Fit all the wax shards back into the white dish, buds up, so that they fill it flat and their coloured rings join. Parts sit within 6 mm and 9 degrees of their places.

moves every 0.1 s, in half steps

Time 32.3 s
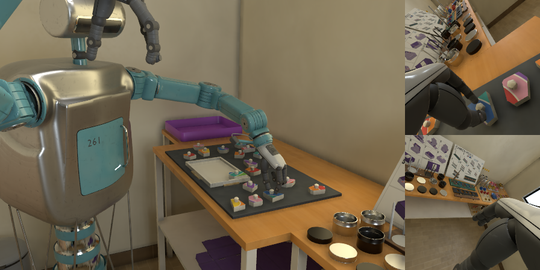C516 R468508389500600500591500458096t515488623i521606624m504606625e405516379 L555616506500600500439500579006t515468625i515438626m507457574e506555588

Lt500495500i501505500
Lt500494500i501505500
Lt500498499i500502499
Lt500495498i500505498m500500499
Lt501492497i501508497m500500497
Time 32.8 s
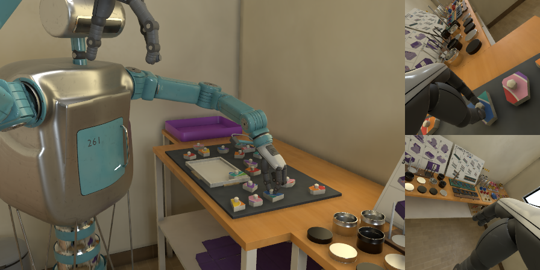C516 R468508389500600500591500458096t515488623i521606624m504606625e405516379 L555616506500600500439500579002t515465625i516440625m507456574e506555588

hold
Lm500500497
L500494500m500500497
L500488500m500500497
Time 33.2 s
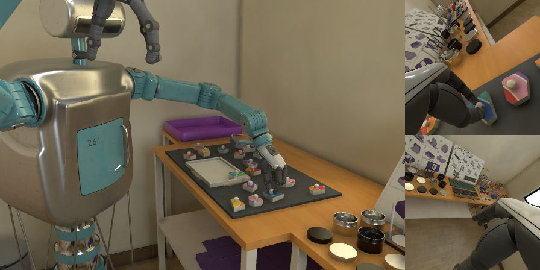C516 R468508389500600500591500458096t515488623i521606624m504606625e405516379 L555616506500600500439500579001t516464624i516441625m507456570e506555588

L500476500m500500497e502482501
L498466500
L494460510500492500500m500500497
L488462524500482502500
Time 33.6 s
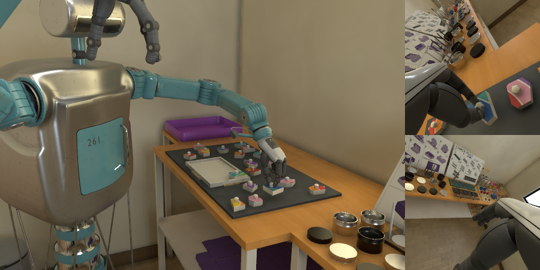C516 R468508389500600500591500458096t515488623i521606624m504606625e405516379 L554610507500600500438500578001t516464624i516441625m507456567e506552590

L474462550500460502500m500500497
L458468577500438500500
L445482599500422500500
L440494611500412500500m500499499
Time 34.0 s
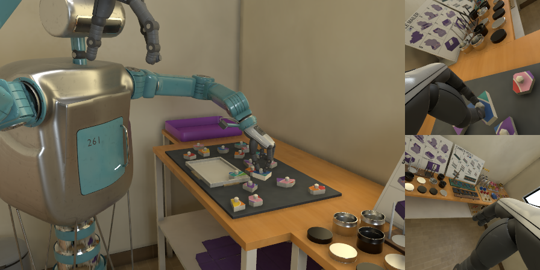C516 R468508389500600500591500458096t515488623i521606624m504606625e405516379 L546603522500600500412500548001t516464624i516441625m507456564e499549602

L439500615500408502500
L438502613500408502500
L443506606502414501500
L450510593502424501500
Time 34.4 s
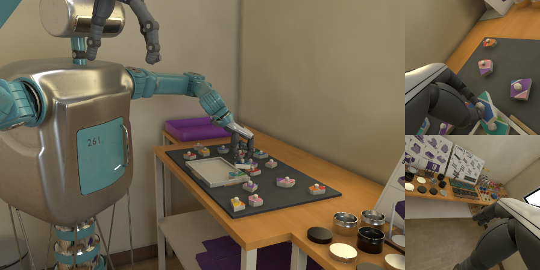C516 R468508389500600500591500458096t515488623i521606624m504606625e405516379 L534603545500600499401500485001t516464624i516441625m507455563e490548612

L463516565502446501500
L479522538502468501500
L490528517
L497528505500496502500
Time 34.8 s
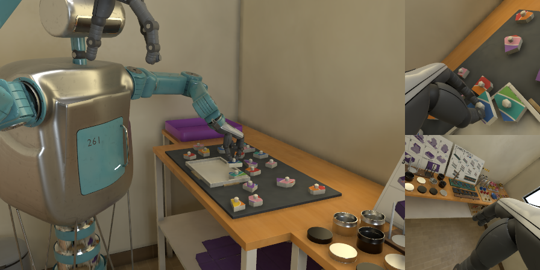C516 R468508389500600500591500458096t515488623i521606624m504606625e405516379 L528607554500600500409500459001t516464624i516441625m507455563e488548615

L500518500
hold
hold
hold
L498502500
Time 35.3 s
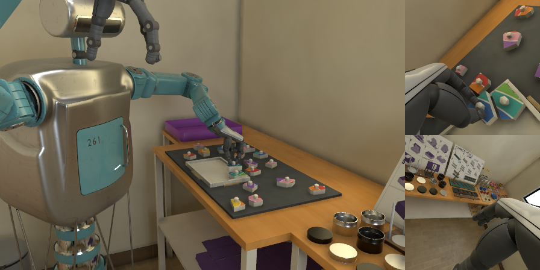C516 R468508389500600500591500458096t515488623i521606624m504606625e405516379 L528610554500600500409500459001t516464624i516441625m507455563e488549614

L496504499501502496500
L494508500
L496510499501502498500
L500510500
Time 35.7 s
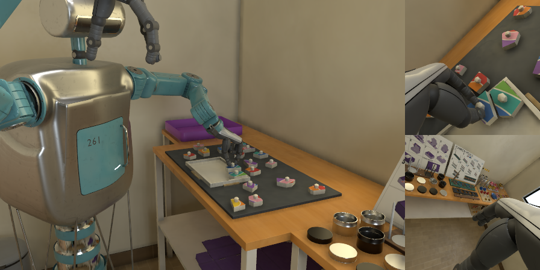C516 R468508389500600500591500458096t515488623i521606624m504606625e405516379 L527611554502600501408502460001t516464624i516441625m507455563e488549614

L502510500
L502510500
L501510498e505498497
L502510500
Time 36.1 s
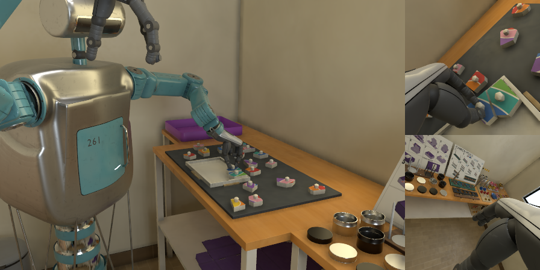C516 R468508389500600500591500458096t515488623i521606624m504606625e405516379 L528614554502600501408502460001t516464624i516441625m507455563e488550614

L504510499
L502508500
hold
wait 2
L500500500500498500500t500496499i501504499
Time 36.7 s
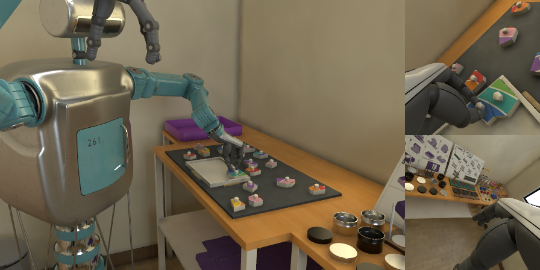C516 R468508389500600500591500458096t515488623i521606624m504606625e405516379 L528615554502600501408502460001t516464624i516441625m507455563e489550613

Lt499500500i500501500
L500500500500498500500t500501500i500499500
Lt500502500i499498500
L500498500t501502500i500498500
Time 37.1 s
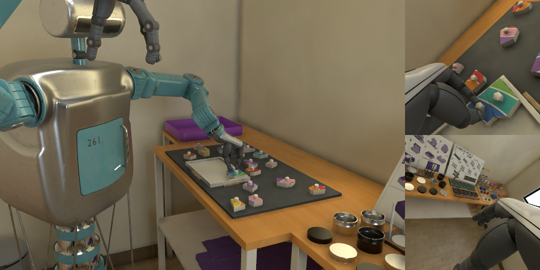C516 R468508389500600500591500458096t515488623i521606624m504606625e405516379 L528615554502600501409502459004t515466625i516439625m507455563e489550613

L500496500t501503500i500497500
L500492500t500508500i500492500m500502503
L500488500i499494500m500502505
L500484500500502500500t499506500m499501507
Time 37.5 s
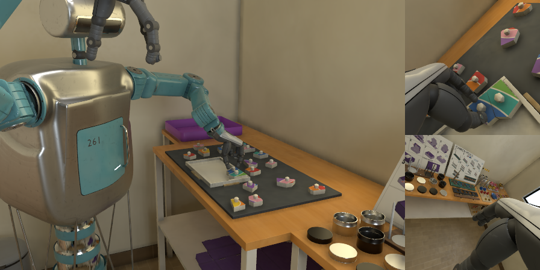C516 R468508389500600500591500458096t515488623i521606624m504606625e405516379 L528613554502600501409502459013t516473625i515432626m507457566e489550613

L500480500i500499500m499500506
L500466500
L500452500m500499503
L500438500m500500502
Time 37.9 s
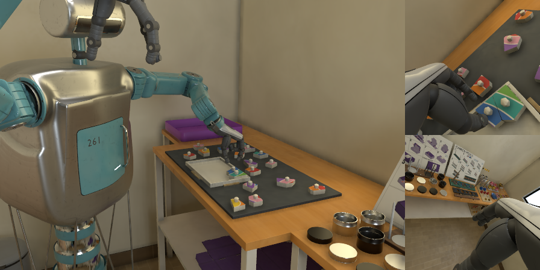C516 R468508389500600500591500458096t515488623i521606624m504606625e405516379 L528606554502600501408502460016t515475625i515431626m506457572e488548614

L500432500m500500502
L500434500m500500502
L500442500
L500460500
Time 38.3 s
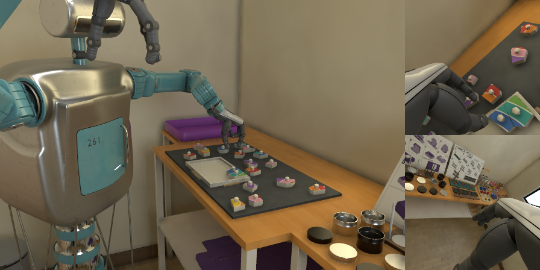C516 R468508389500600500591500458096t515488623i521606624m504606625e405516379 L528593554502600501408502460016t515475625i515431626m506457574e488544615

L500476500
hold
hold
hold
L502500501
